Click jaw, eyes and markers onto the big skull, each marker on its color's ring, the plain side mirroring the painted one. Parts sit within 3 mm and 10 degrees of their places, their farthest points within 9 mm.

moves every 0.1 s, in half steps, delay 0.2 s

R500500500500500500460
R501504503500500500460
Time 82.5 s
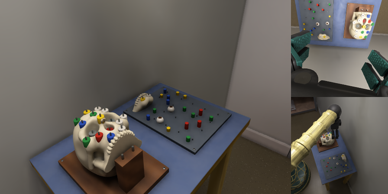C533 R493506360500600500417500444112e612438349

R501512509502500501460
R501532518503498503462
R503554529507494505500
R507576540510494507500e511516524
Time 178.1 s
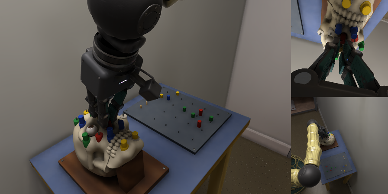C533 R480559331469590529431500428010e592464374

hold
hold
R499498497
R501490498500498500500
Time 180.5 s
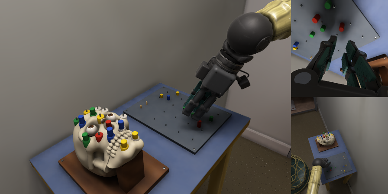C533 R534585366459590511474500403023e669505394

hold
R500500500
R500500500
hold
R498508499
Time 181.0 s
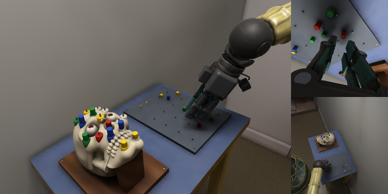C533 R536587366459591510477500403023e671508393

R499516497
R499516497
R498512499
R498508499
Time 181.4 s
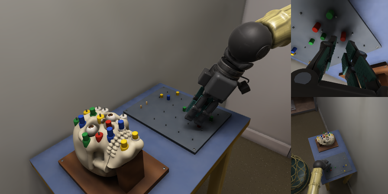C533 R536590366459591510477500403023e671508394

hold
hold
R500500500500500500477
hold
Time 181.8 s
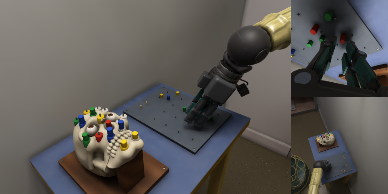C533 R535591366459591510477500403023e670509394

hold
hold
R501498498
R499488497
R496476498
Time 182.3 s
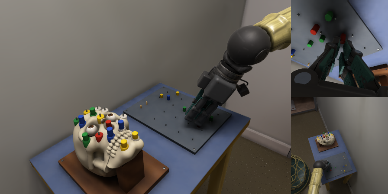C533 R535591366459591510477500403010e670509394

R485456489500498500500
R468440478500494500500e472466499
R450432465500494500500e449454502
R438430458500494500500e432444501
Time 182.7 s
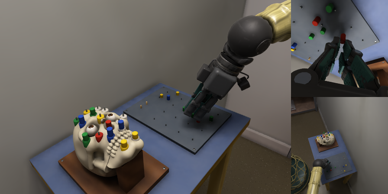C533 R533584365458590509478500402010e670506393

R428432454500492500500e419442500
R425438451500492500500e416444499
R424442450499494502500e414446493
R423444447499494502500e414450491
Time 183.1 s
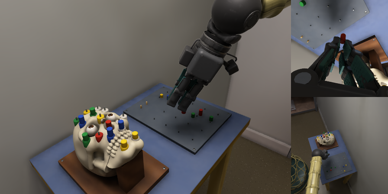C533 R519569355459591507483500401010e655494394

R422448444499494502500e412456488
R419452446499492502500e409460485
R417456445499492502500e408462482
R418460443500494500500e406466481
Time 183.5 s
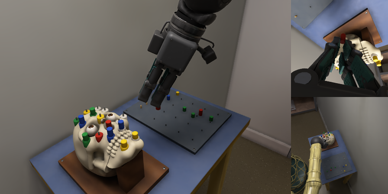C533 R502557343458591505488500401010e635482391

R418470443500494500500e405474479
R419482446499492502500e409480478
R433500454499492502500e422490484
R450516465499494502500e439502491
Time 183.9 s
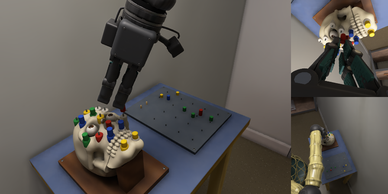C533 R484549331458591503493500400010e614474387

R471526481499496502500e463510499
R490524493
R499512497
R501504498500498500500
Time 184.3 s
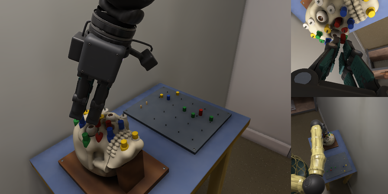C533 R475553325458591501497500400010e600474384

hold
R500500500500500500500
R500500500
R500504500
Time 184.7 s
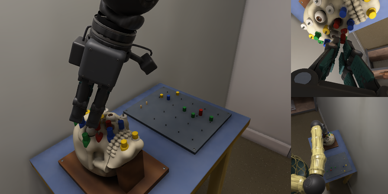C533 R475554325458591501498500400010e599474384

R500510500
R501512498
R499512497
R498514499
R498516499
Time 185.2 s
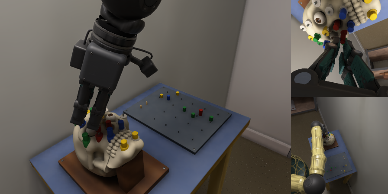C533 R475556325458591501497500400010e599475384

R498518499
R498518499e493512506
R498516499
hold
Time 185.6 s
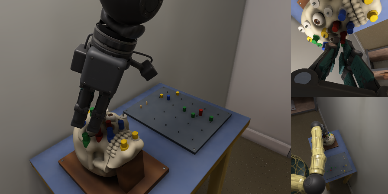C533 R475557324457591501497500400010e598475384

hold
R500506500
R500502500
R500500500
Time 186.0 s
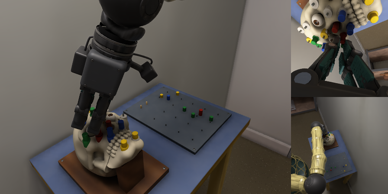C533 R475558324458591501497500400010e598476385

R500500500500500500510
R500500500500500500507
hold
hold
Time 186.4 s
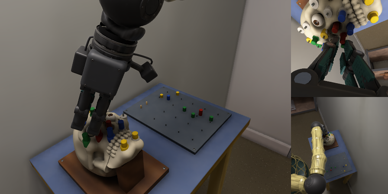C533 R475558324458591501497500400019e598476385

hold
R500488500
R505476504
R516468513
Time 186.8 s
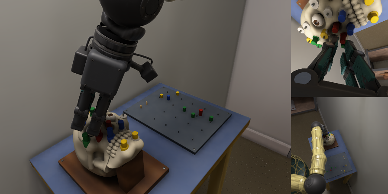C533 R475558324458591501497500400017e598476385

R530468526500500500506e548502510
R550482546e571516522
R567502562e588526527
R576520567e597534529
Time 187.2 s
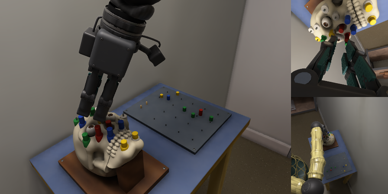C533 R480551329457590501497500400023e605475385

R576532567e595542528
R574542567e594546525
R574546567e592548520
R572550566e590552515
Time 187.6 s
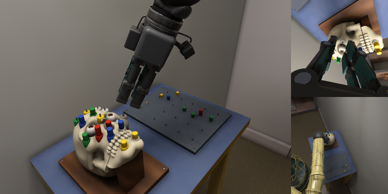C533 R496556344457590501498500400023e625482392

R571552563e589552510
R569554562e588554507
R569556562e585556504
R569558562e583556499
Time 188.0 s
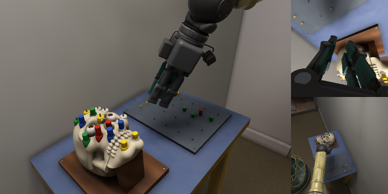C533 R512567358457590500498499400023e646494396

R566558559e580556495
R558554551e569550492
R549548543e554542491
R531536529e535528493
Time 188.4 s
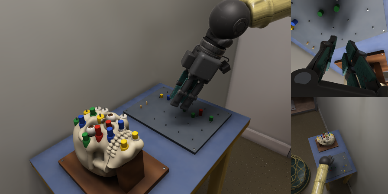C533 R527580372457590500498499400023e665507396

R518522514e517516496
R507510505
hold
R498500499
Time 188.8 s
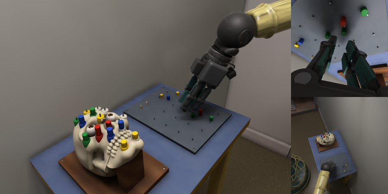C533 R533587377457590500498499400023e674514394

hold
hold
hold
R501512498
R501524498
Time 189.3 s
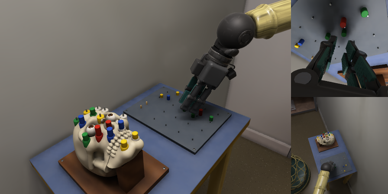C533 R533587377457590501497500400023e674514394

R501524498
R501518498
R500510500
R500504500
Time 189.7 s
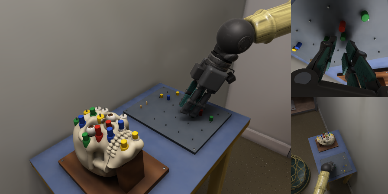C533 R533591377457590501497499400023e674515395

hold
R498500499500500500477
hold
hold
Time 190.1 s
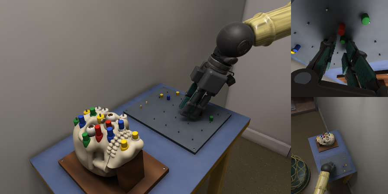C533 R533593377457590501497500400023e673515395

R501498498
R501496498
R498488499
R495476496
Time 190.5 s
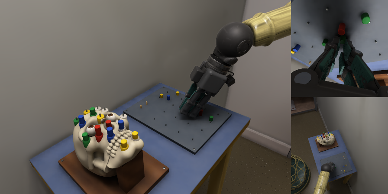C533 R533593377457590501497499400010e673515395

R480458485e482480501
R462444471e463466506
R444438458e440452509
R432438447e420444509
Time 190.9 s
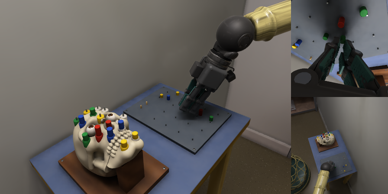C533 R531587376457590501497499400010e672513395

R425442442e410442507
R421444440e405444503
R421446440e405448498
R421450440e405450494
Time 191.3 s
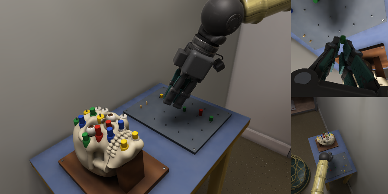C533 R517574365458591501497500400010e655501396

R419452439e403450489
R420456437e404454485
R427464442e411462484
R438474452e426470485
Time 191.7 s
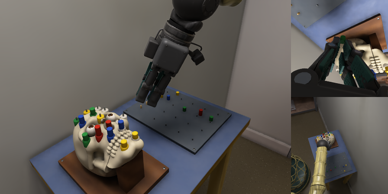C533 R500563352458591501497500400010e634489395

R456484466e448482489
R474494480e468492493
R489500491
hold
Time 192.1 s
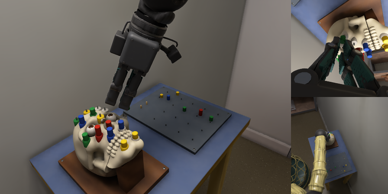C533 R487557341458591501497500400010e617482392

hold
hold
R499504502
R497510501
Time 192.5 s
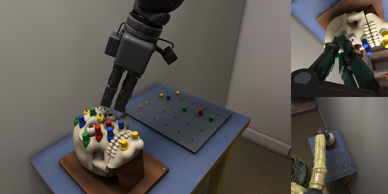C533 R485557340457590501497500400010e615481391

R498512499
R500512500
R500514500
R500516500
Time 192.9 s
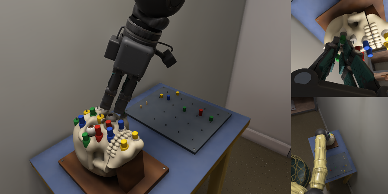C533 R485559340457590501498500400010e615482391

R498520499
R498520499
hold
R497518501500500500500
